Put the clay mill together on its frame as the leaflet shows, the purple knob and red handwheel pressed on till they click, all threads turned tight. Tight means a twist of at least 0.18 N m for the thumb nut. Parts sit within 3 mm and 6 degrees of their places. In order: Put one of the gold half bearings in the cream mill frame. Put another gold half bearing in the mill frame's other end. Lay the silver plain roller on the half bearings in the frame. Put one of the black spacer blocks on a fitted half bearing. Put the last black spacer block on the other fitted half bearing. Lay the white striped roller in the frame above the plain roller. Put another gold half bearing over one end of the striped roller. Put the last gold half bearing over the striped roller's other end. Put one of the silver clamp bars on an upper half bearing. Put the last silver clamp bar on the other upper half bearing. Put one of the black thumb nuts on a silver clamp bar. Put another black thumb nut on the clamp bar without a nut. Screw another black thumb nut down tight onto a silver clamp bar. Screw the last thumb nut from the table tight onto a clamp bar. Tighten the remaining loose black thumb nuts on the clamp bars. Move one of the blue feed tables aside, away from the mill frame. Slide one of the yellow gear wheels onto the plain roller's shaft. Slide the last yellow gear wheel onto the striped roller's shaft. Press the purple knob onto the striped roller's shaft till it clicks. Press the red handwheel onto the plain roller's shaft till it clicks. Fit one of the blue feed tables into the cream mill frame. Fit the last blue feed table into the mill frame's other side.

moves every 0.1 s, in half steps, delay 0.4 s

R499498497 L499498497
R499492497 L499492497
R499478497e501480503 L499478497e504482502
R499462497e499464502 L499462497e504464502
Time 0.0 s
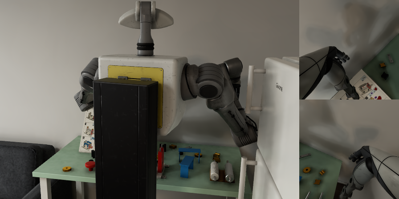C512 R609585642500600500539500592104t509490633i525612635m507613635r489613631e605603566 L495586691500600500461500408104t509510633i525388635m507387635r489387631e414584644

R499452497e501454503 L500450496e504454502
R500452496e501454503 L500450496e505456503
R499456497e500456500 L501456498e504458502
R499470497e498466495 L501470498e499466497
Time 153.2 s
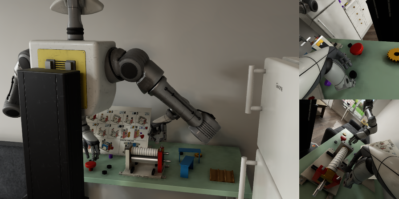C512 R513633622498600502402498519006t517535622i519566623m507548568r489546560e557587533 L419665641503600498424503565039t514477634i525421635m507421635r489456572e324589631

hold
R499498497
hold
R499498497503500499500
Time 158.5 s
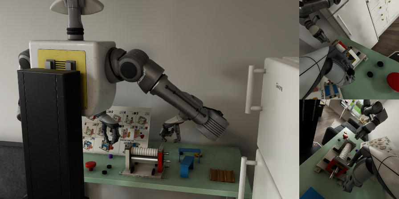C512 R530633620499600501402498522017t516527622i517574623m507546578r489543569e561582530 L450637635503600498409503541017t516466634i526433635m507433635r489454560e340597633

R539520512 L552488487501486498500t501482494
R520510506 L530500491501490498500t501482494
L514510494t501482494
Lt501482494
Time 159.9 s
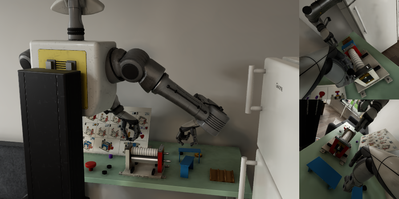C512 R550640626500600500402500522018t516527622i517574623m507547580r489544571e563579539 L475632630504600499402504520017t516467634i526433635m507433635r489453560e366607628

Lt501482494
Rt500499501i500502502m500500501 Lt501482494
Rt498494506i500510508m499501512 Lt501482494
Rt496481512i502523512m498515537 Lt501482494
Rt494470510i506530509m499539549 Lt501482494
Rt495473503i507521503m501561537 Lt501482494
Ri506510499m502547516 Lt501482494
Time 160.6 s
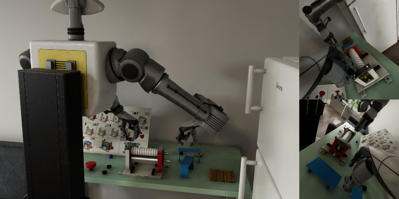C512 R550640626500600500402500522020t516526623i517576625m507547581r489544571e563579539 L475632630504600499402504520017t516467634i526433635m507433635r489453560e366607628

Rt499492498i503504499m501526502 Lt501482494
Lt501482494
Lt501482494
Rt501507501i500498500m500496500 Lt501482494
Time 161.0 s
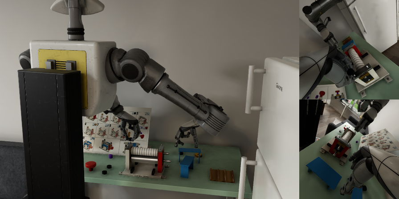C512 R550640626500600500402500522084t510497635i523608636m505586633r489544571e563579539 L475632630504600499402504520017t516467634i526433635m507433635r489453560e366607628

Rt502510501i500494500m500492500 L497502501501500498500t501482494
Rt502512501i500491500m500489500 L497504501t501482494
Rt502510500i500491500m500489500 L496506500t501482494
Rt502510500i500490500m500490500 L496508498t501482494
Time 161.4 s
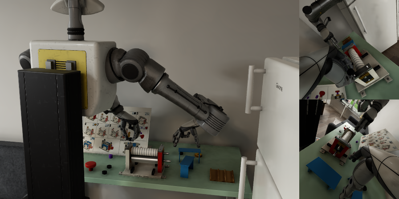C512 R550640626500600500402500522104t509490633i526612635m507612635r489544571e563579539 L475632630504600499402504520017t516467634i526433635m507433635r489453560e366607628

Rt502510500i500490500m500490500 L496508498t501482494
Rt502510500i500490500m500490500 L498508499t501482494
Rt502510500i500490500m500489500 L498508499t501482494
Rt502510500i500490500m500489500 L496506498t501482494
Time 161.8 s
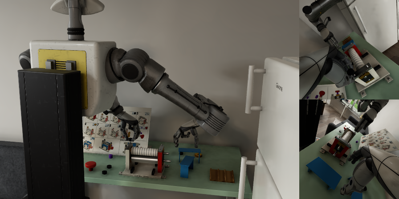C512 R550640626500600500402500522081t511503634i525602635m506600635r489544571e563579539 L475633630504600500402504520017t516467634i526433635m507433635r489453560e365607628

Rt500503500i500494500m500495500 Lt501482494
Rt500502500i500495500m500496500 Lt501482494
Rt500499500i500499500m500499500 L498500499t501482494
Rt500505499i500497499m500497499r500500499 Lt501482494
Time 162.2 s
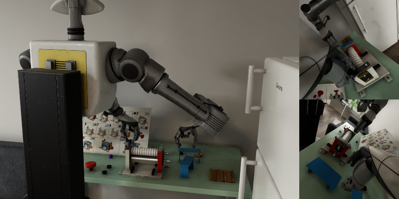C512 R550640626500600500402500522055t513516634i525588635m506587635r489544571e563579539 L475635630504600500402504520017t516467634i526433635m507433635r489453560e365608627

Rt500501500i500498500m500499500r500500501 Lt500488497i499506499m500506498
Rt500502500i500499500m500499500 Lt500497500i500501500m500502500
Rt500507499i500497500m500496499r500500499 Lt500501500i500499500m500499500
Rt500501500i500499500m501500500r500499500
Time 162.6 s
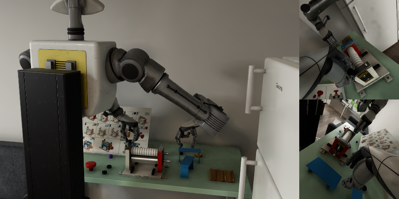C512 R550640626500600500402500522044t514520634i525581635m506580635r489544571e563579539 L475635630504600500402504520017t516467634i525433635m507433635r489453560e365608627

Li500499500m500499500
Rm500502501r500500501 Lt500500499i500499500m500499500
Lt500503500i500496500m500496500
Lt499508500i500492500m500491500r500502504
Lr500501506
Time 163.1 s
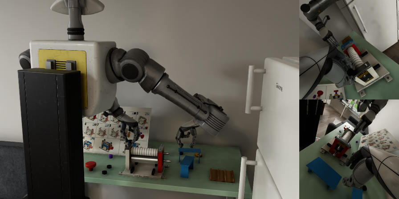C512 R550640626500600500402500522035t515526633i525578635m507576635r489543571e563579539 L475635630504600500402504520021t515469634i526432635m507432635r489453560e365608627

Lt499504500i500495500r500501506
Lr500501506
hold
R492494498 Lr500501503
